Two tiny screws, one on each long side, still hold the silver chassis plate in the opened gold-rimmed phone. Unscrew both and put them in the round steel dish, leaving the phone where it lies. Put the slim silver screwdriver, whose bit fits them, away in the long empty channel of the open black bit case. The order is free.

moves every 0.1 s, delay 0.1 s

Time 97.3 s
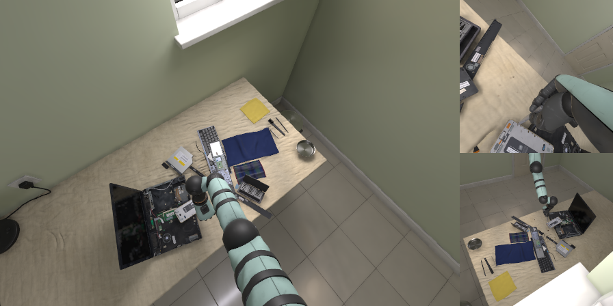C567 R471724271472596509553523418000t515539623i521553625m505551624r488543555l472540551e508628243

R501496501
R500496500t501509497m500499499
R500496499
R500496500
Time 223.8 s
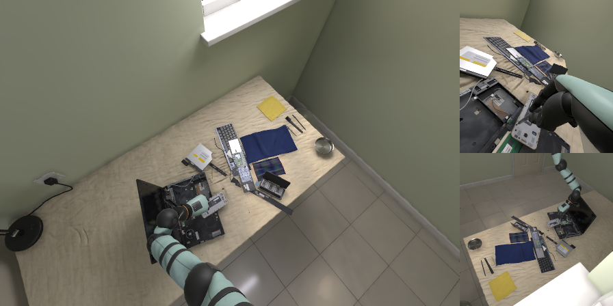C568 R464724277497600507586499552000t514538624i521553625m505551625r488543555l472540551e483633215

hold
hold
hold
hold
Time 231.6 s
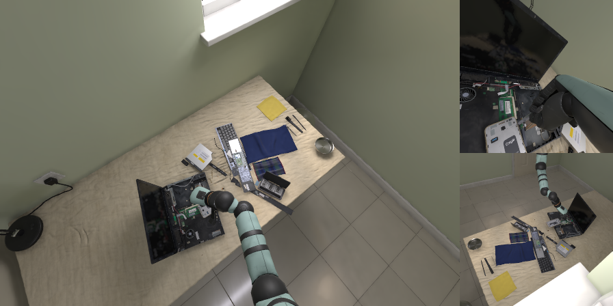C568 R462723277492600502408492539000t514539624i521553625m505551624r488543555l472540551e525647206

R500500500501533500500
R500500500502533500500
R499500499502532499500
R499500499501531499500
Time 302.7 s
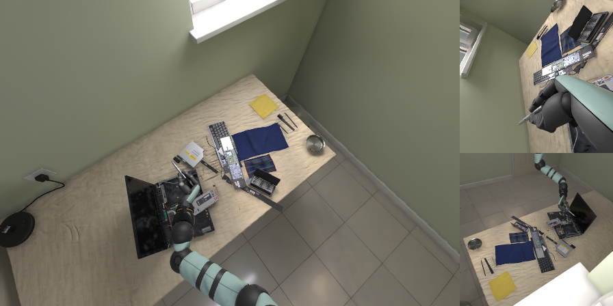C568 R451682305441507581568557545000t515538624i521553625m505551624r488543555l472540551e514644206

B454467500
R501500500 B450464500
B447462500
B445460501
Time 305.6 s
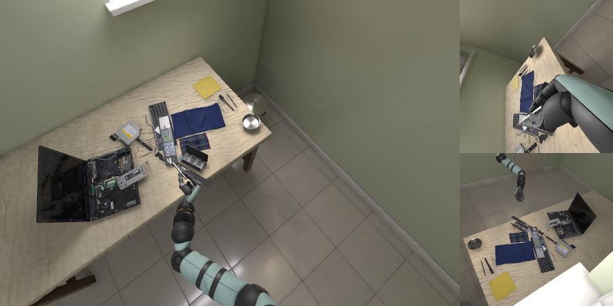C568 R450688302442507581569557545000t515538624i521553625m505551624r488543555l472540551e514647202

R500521500e500521500
R500521500e500521500
R500521500e500521500
R500521500e500521500
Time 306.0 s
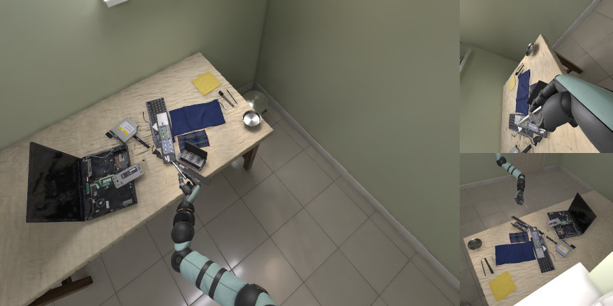C568 R450689300440507580568557546000t515538624i521553625m505551624r488543555l472540551e516649201

R500519500e500521500
R500519500e500521500
R500520500e500521500
R500522500e500521500
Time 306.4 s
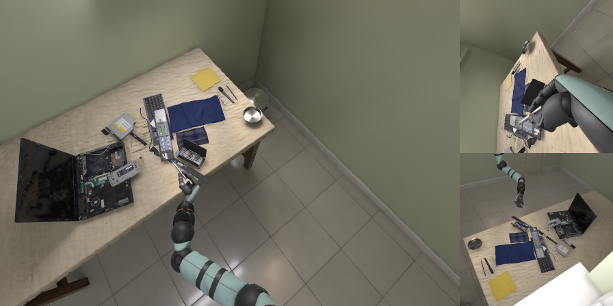C568 R453685301440507580568557546000t515538624i521553625m505551624r488543555l472540551e519645202

R500521500e500521500
R500520500e500521500
R500521500e500521500
R500521500e500521500
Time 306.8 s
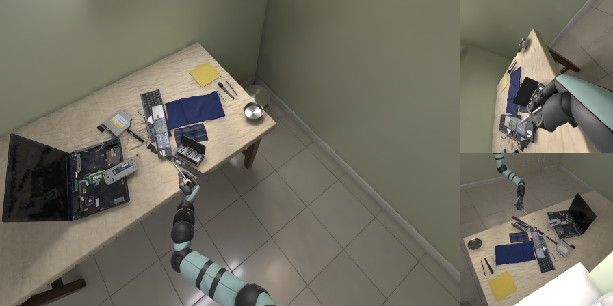C567 R450688301441507580568557545000t515538624i521553625m505551624r488543555l472540551e516648201

R500520500e500521500
R500517500e501521500
R500513500e502519499
R500507500e501511499
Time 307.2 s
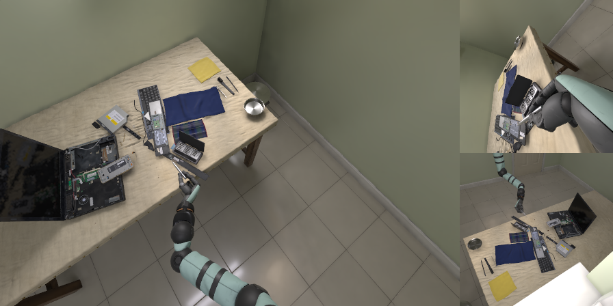C568 R453686300441507580568557546000t515538624i521553625m505551624r488543555l472540551e518647201

hold
hold
hold
hold
R495504493
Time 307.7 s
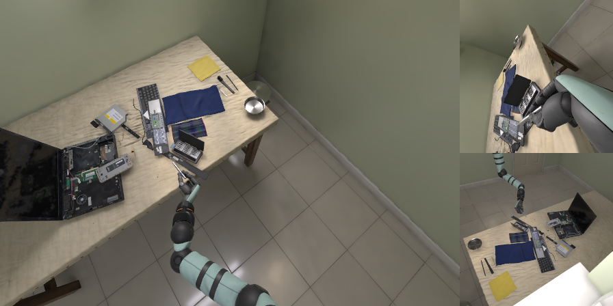C568 R451681302441507580568557546000t515538624i521553625m505551624r488543555l472540551e517643203

R489509486
R483513479
R479515475
R478516474
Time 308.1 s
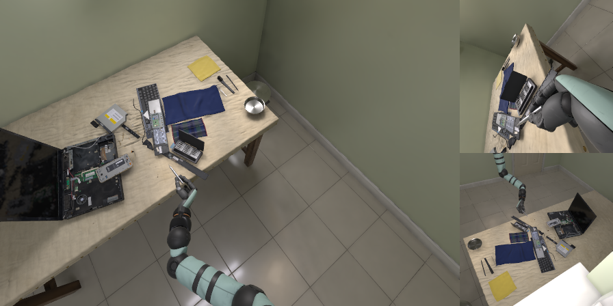C568 R446684297441507580568557546000t515538624i521553625m505551624r488543555l472540551e513643202

R481516477
R486516483t501512496i499491497m500497499
R490515488i499491496
R493512493
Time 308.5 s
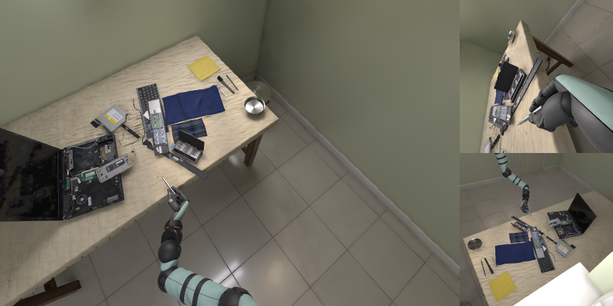C568 R438691287441507580568557546000t515538624i521553626m505551624r488543555l472540551e504641201

R496508495m500497498
R498504498
hold
hold
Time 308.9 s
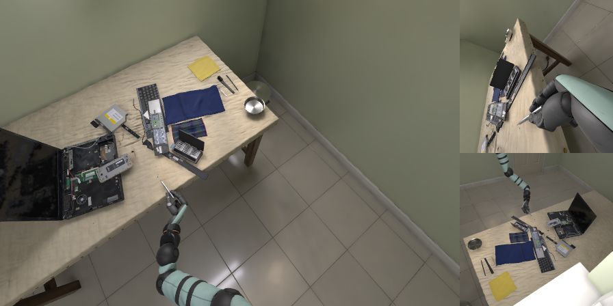C568 R436695284441507580568557546000t515538624i521553625m505551624r488543555l472540551e500639201

hold
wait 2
R500501500
hold
R499500500
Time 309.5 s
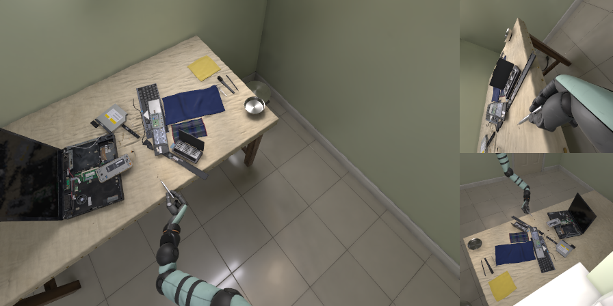C568 R436695284441507580568557545000t515538624i521553625m505551624r488543555l472540551e500639201

R499500500
hold
hold
R500502500
R500504500
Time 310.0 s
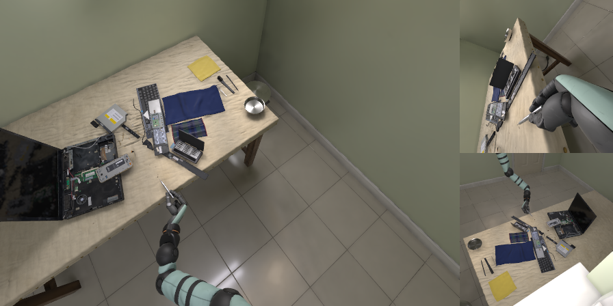C568 R436695284441507580568557546000t515538624i521553625m505551624r488543555l472540551e499639201

R500506500
R500507500
R500506501
R500504501
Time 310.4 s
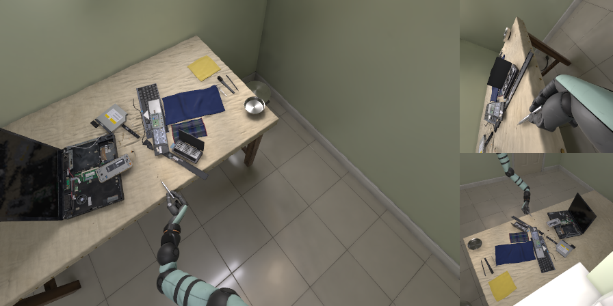C568 R436698284441507580568557546000t515538624i521553625m505551624r488543555l472540551e497638202

R500502500
hold
Rt502513495m500496498
Rt501511496m500497499
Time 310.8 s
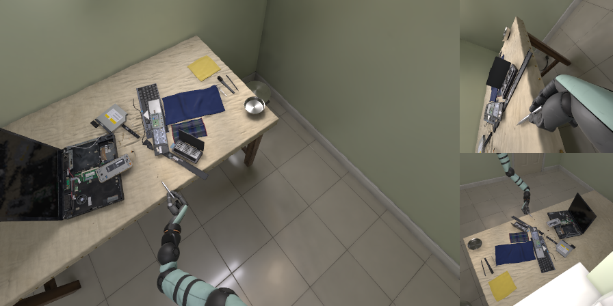C568 R436699284441507580568557546000t515538624i521553625m505551624r488543555l472540551e496638202

Rt501509497i500493498
Rt500503499i500498499m500499499
Rt500499500i500500499m500501500
Ri500501500
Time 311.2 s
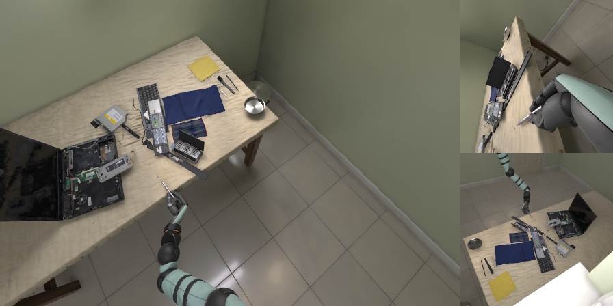C568 R436699284441507580568557546000t515537624i521554626m505551624r488543555l472540551e496638202

Rt500499500m500502500
Rt500499500i500501500
Rt500497500i500502499m500504500
Rt500494500i501510500m500511501r500499503l500499502
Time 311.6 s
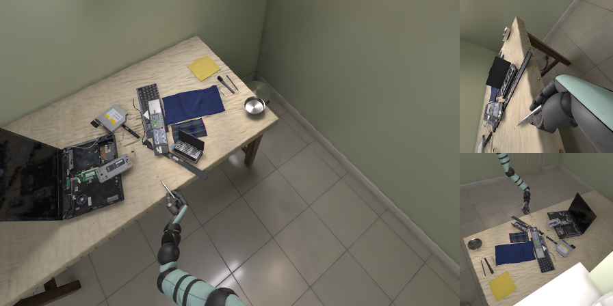C568 R436699284441507580568557546003t515536624i521556626m505552624r488543555l472540551e496638202

Rt500491500i501513499m500517501r500497506l501498505
Rt500492500i501515499m500515501r500497507l501498506
Rt500496500i501514500m500508501r500498506l500499505
Rm500501500r500500505l500500504
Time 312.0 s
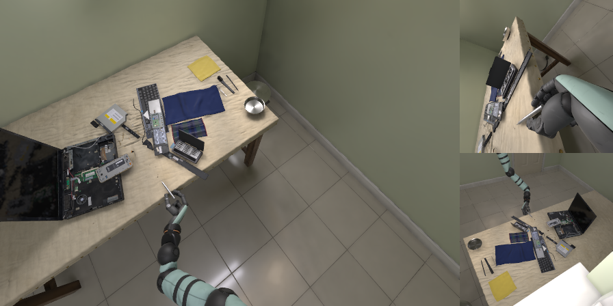C568 R436699284441507580568557546027t515527624i522569624m505569625r489540562l473538556e496638202

Ri500498501m500498500
Ri500496501
Ri499495501
Ri500495500
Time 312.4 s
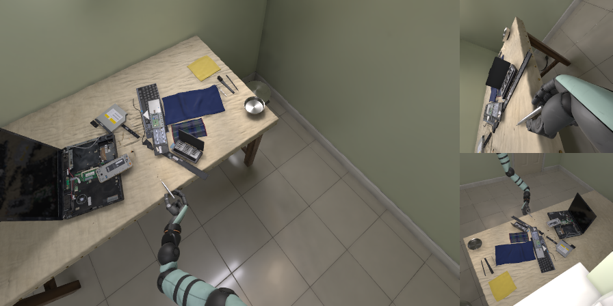C568 R436699284441507580568557545028t515526624i523570625m505568625r489540566l473538559e496638202

Ri500496500
Rt500497500i500500501m500503500
R501500498t500496500i500503500m500504500
R504500494i500504500
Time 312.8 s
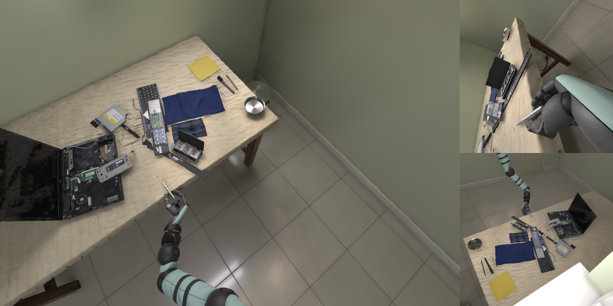C568 R436699284441507580568557545028t515525624i522567626m505569625r489540566l473538559e496638202

R509500490
R512501487
R512500487
R511497487
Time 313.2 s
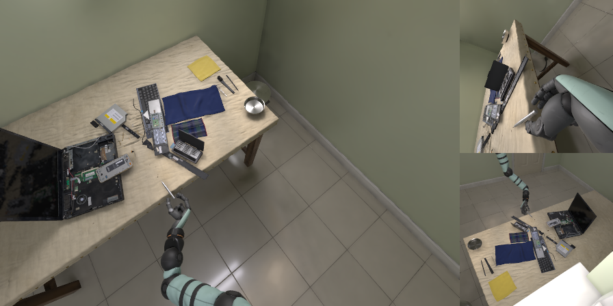C568 R440699279441507580568557545034t515523624i523571625m505571625r489540566l473538559e501640200

R510487489
R509478491
R507475494
R505479497
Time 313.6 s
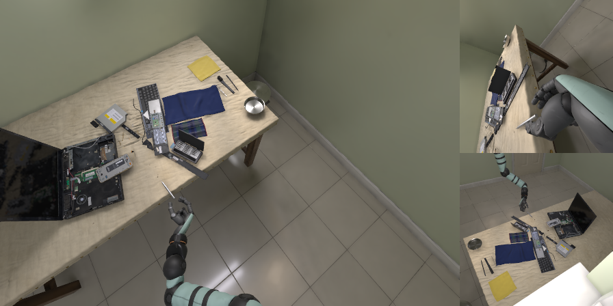C568 R444692275441507580568557545034t515522624i523571625m505571625r489540566l473538559e511642197

R502488499
R500496500
R500499500
hold
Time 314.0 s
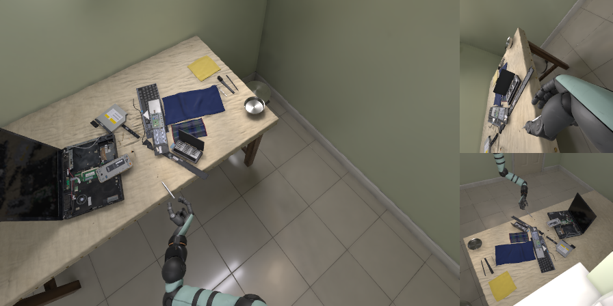C568 R445687274441507580568557545034t515522624i523571625m505571625r489540566l473538559e515643197

hold
Rt500496501i500505501m500496498
Rt500486502i502516502m500484487
Rt500474501i502523501m500476471
Rt500471498i502527498m500478457
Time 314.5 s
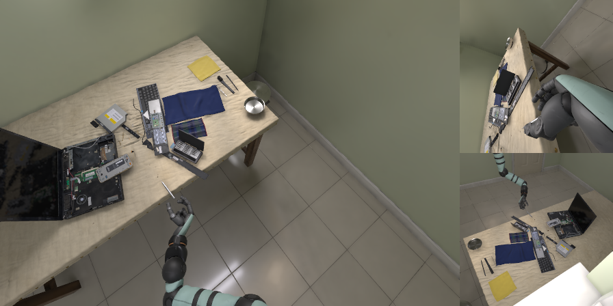C568 R445687274441507580568557546042t515514626i524582627m505560617r489540566l473538559e515643197

Rt501479496
Rt500489497i501510498
Rt500496499m500499494
Rm500500495
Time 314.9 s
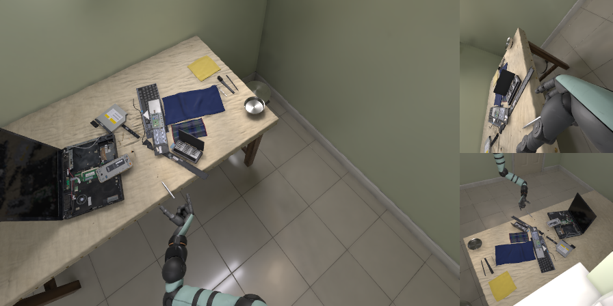C568 R445687274441507580568557546071t515488623i526605625m505543578r489540566l473538559e515643197

R499500500500499500500t500507502i500498501
R497497498498494496500t500511501i500495501
R495494497497487492500t500511501i499492501
R493491496495480488500t500509500i499491500
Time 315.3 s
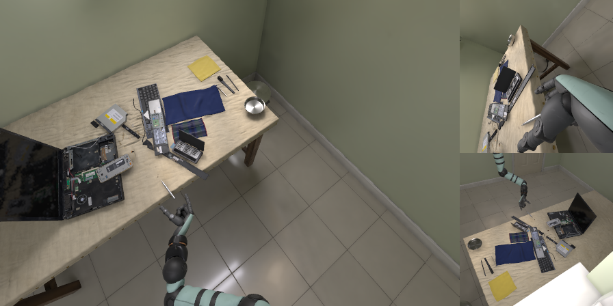C568 R444687274436511576567555549061t515496625i525601626m505543574r489540566l473538559e517644197

R490488495494475485500t500509496i499491500
R488488494495473484500t500510491i499490496
R488490494497472484500t500511487i499490491
R488492494499471485500t500510487i499490487
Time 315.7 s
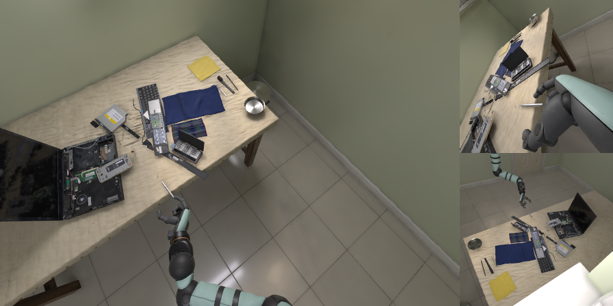C568 R439683270418533546557546568041t515509619i524587624m505543574r489540566l473538559e531644196

R488495494500470486500t500510492i499491488
R487497494501470487500t500510496i499491492
R486497495502470488500t500510499i499490497
R486498495504470489500t500510500i499490499
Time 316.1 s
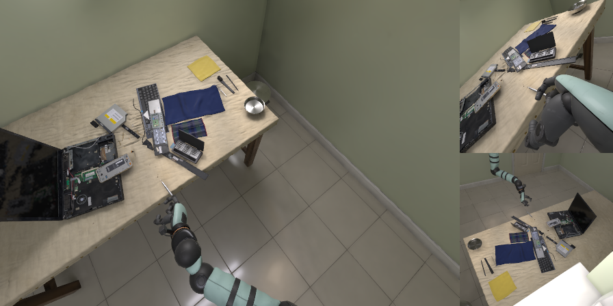C568 R433681266415551508530535589022t515522608i523574610m505543574r489540566l473538559e538644193

R486498494505469490500t500509500i499490500
R485499494506469490500t500505500i499495500
R485498495507469491500t500503500i499495500
R485498494508470492500t500493500i500498500
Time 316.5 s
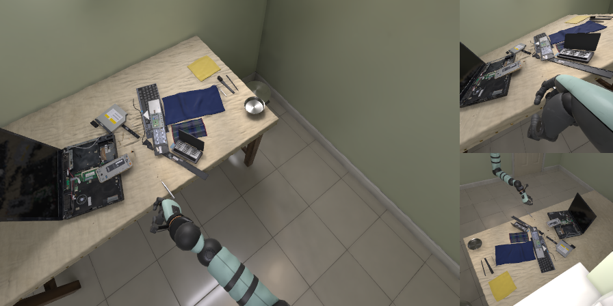C568 R427681262428565477491525596007t515531609i522564610m505543574r489540566l473538559e533644194

R485499494509470493500t500496499i499495498m500500498r500500499l500500499
R485499494509469494500t500498500i500498500m500500501r500500501l500500501
R485499494510469495500t500504500m500500501
R485499493511470495500t500505500r500500501l500500501
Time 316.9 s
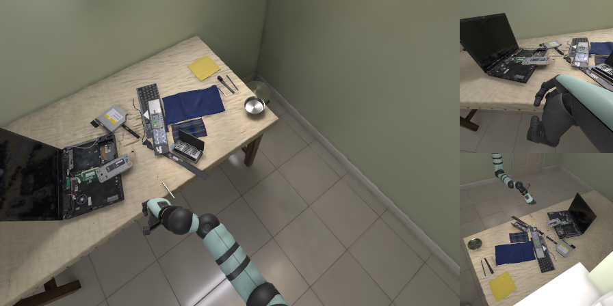C568 R422681259450577459451514586009t515528608i522560609m505543574r489540566l473538559e524644204

R484498492511470496500t500502499i500498499l500500499
R484498493512470497500t501503498i500496498m500500497r500500497l500500497
R485498492512470498500t500501500i500501500m500500499r500500499l500499500
R485498490512470498500t500502500i500499500l500500501
